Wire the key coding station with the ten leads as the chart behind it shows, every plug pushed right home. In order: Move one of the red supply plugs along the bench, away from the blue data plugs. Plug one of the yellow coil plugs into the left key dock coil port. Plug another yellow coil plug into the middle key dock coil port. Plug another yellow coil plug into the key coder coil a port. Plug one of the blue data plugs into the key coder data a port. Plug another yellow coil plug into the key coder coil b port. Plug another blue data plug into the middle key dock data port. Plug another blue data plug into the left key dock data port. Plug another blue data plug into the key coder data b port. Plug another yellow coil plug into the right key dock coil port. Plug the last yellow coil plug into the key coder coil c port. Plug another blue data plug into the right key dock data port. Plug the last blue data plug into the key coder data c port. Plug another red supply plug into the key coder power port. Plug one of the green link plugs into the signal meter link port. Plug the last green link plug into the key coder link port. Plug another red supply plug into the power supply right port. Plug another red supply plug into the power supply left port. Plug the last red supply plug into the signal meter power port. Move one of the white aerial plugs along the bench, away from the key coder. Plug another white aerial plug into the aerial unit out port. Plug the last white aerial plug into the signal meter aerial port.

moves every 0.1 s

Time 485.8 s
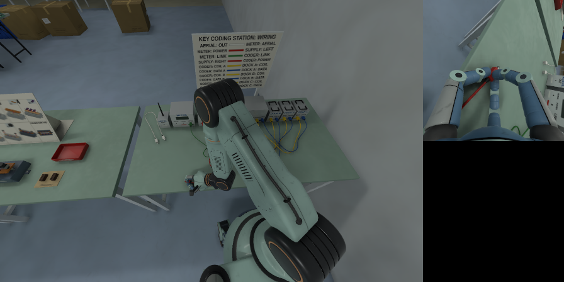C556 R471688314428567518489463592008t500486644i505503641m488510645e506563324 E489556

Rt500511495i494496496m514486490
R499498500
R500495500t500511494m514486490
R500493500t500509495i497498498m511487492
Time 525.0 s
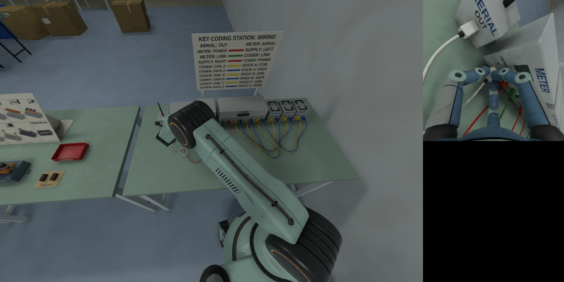C556 R444680401495563577584461537007t500485645i503502640m487508645e489573315 E489556

Rt500505498i505503503m503493498
hold
Rm504492497
Ri501501500
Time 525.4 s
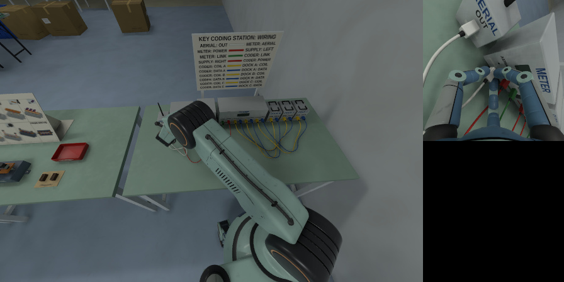C556 R444680400495563577584461537011t500484645i508504643m486508645e489574315 E489556

R499500499
hold
hold
hold
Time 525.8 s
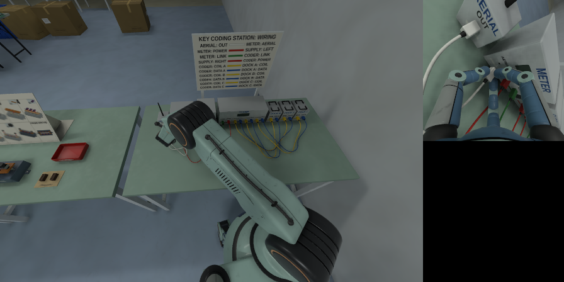C556 R444680400495563577584461537011t500484646i508505642m486508645e488574315 E489556

R500499501502499501500
R500499501503499501500
R500500501
R500500502501500500500
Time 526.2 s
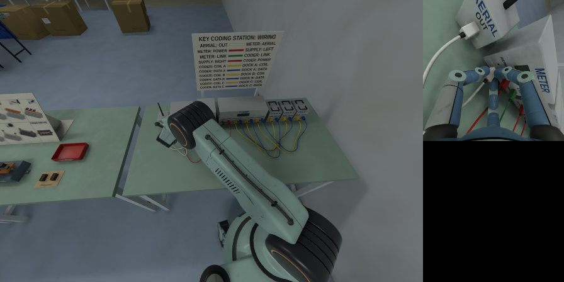C556 R443680400494561579584461537011t500484646i508505642m486508645e488574315 E489556

R501500503
R501501503
R500501503
R500500504
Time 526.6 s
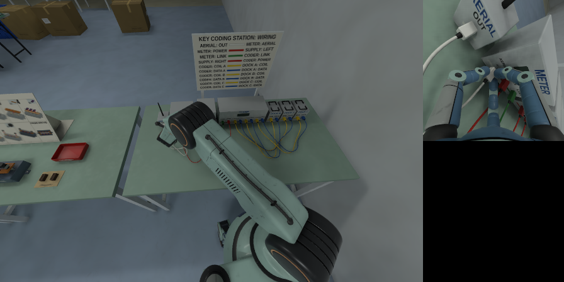C556 R444680402494561579584461536011t500484646i508505642m486508645e489575315 E489556

hold
hold
hold
R500500501t500506497i499499499m507492495
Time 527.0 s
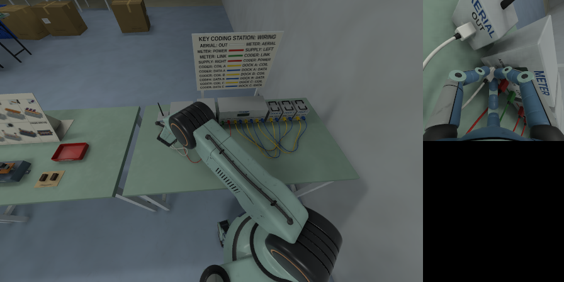C556 R444680402494561579584461536011t500484646i508505642m486508645e489575316 E489556

R500500502501500500500t500510495i494497496m511489492
R500500504502500500500i494496496m512489492
R499500505503500500500t500511495i495497497
R500500505503500500500t500514493i495497497m515487490
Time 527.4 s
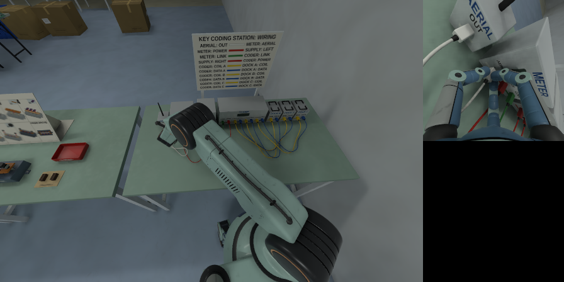C556 R443680404494558581584460535006t500485645i502501639m487508645e489576316 E489556

R500501505502500500500t500516492i493496496m518485488
R500500506502500500500t500518490i492495494m520483484
R500500507502500500500t500521488i490494492m523482482
R500500507t500523486i488493490m526481479
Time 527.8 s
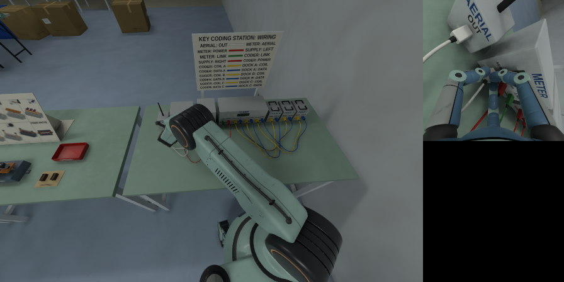C556 R443680405494557582584459535004t500485645i500500638m487507644e488577317 E489556

R500500508t500524485i487492489m527480477
R500500509
hold
hold
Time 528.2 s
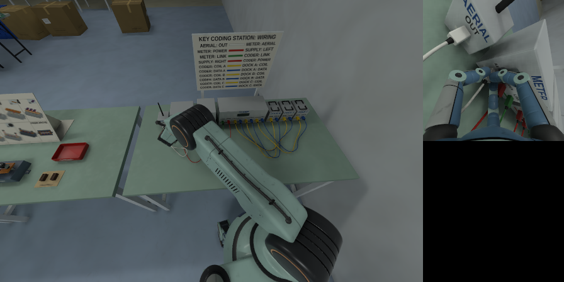C556 R443680406494557582584459535004t500485645i500500637m487507644e489578317 E489556

hold
hold
R501500501500500500500
R501500498
R501501498
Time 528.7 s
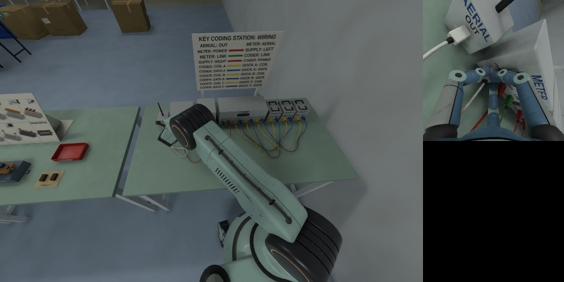C556 R443680405494557582584459535004t500485645i500500638m487507644e489577316 E489556

Rt500522487i490494492m525481480
Rt500519489i493495494m522482483
Rt500520488i491495493m523481481
R500500499499500500500t500517491i492495494m519486486
Rt500506497i497498498m507494496
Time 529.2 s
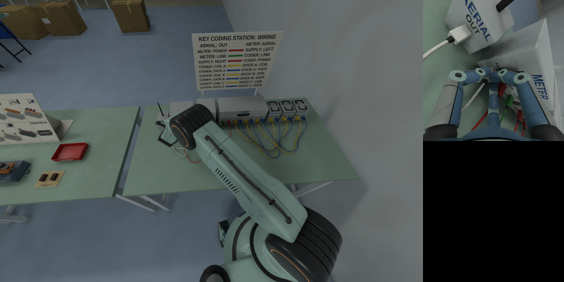C556 R443680405494557582584459535004t500485645i500500638m487508645e489577316 E489556

R500499498t500499500i501500500m499500500
Rt500497500i503502500m497501500
Rt500496500i504502501m497501500
R500500499
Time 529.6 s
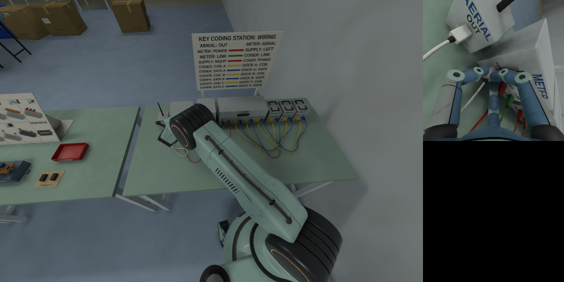C556 R443680405494557582584459535010t500482645i502501638m485509645e489577316 E489556

Rt500499500
Ri507504503m499501500
Rt500498501i511506506m498501501
R500499498i512507506m497501501
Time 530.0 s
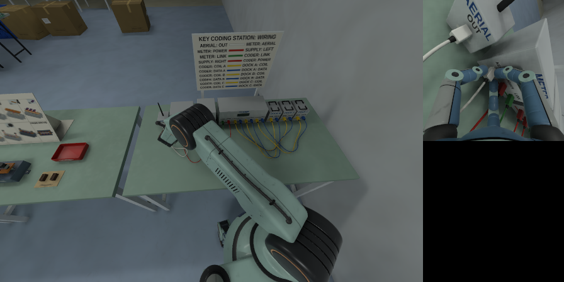C556 R443680405494557582584459535019t500479646i511506643m483510646e489577316 E489556

R501497496t500497501i509506505m497501501
R505489491i506504503
R511482486500499500500
R523475482500496500500i503501500
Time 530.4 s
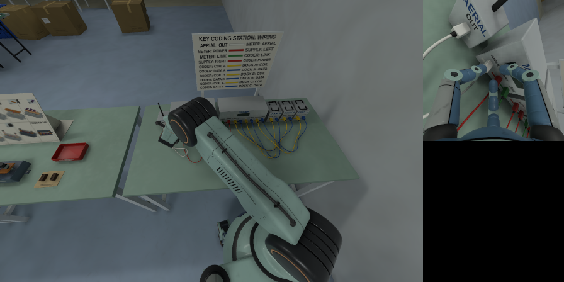C556 R447674400492557582584459536028t500477646i518511646m481511646e490570315 E489556

R537473481500493500500i502501500m499501500
R546475482500491500500
R550479484500490500500
R552480486499490500500
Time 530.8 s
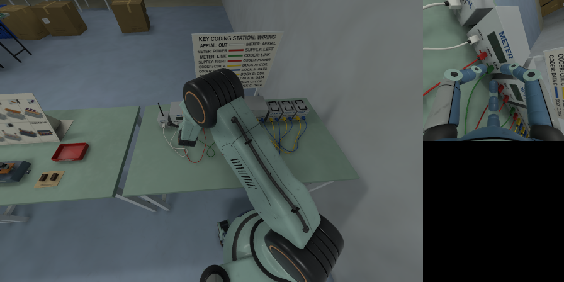C556 R466663392481557580578459548030t500477647i520511646m480512646e502551314 E489556

R552480487499489499500
R552481487500488499500
R552481487500488500500
R552481488500488500500
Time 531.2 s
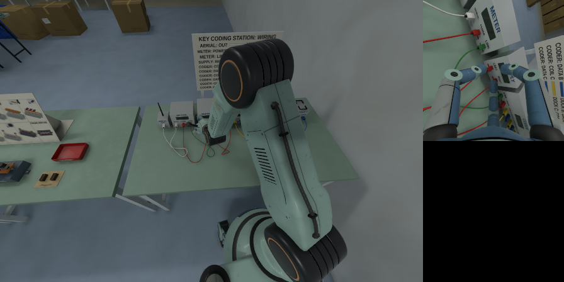C556 R488654386467557575568459561030t500477647i520511646m480512646e520538314 E489556

R553480488500488500500
R552481487499489500500
R553480487499489499500
R552480488500490499500
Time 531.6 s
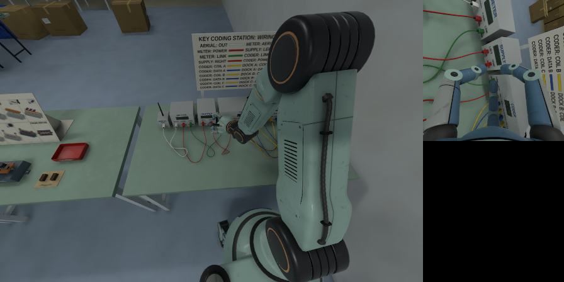C556 R510646379455557569557459571030t500477647i520511646m480512646e540528311 E489556

R551480488500490500500
R540483490500492500500
R527487494500495500500
R513493498
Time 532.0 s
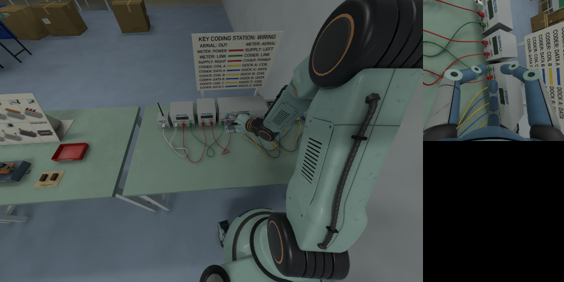C556 R525639375448557564550459576030t500477647i520511646m480512646e553522305 E489556

hold
hold
hold
hold
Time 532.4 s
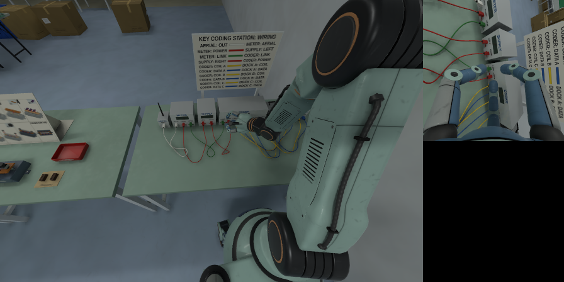C556 R525639375448557564550459576030t500477647i520511646m480512646e553522304 E489556

hold
hold
hold
hold
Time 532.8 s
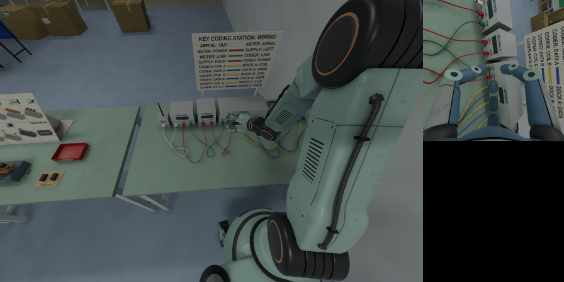C556 R525639375448557564550459576030t500477647i520511646m480512646e553522304 E489556

done
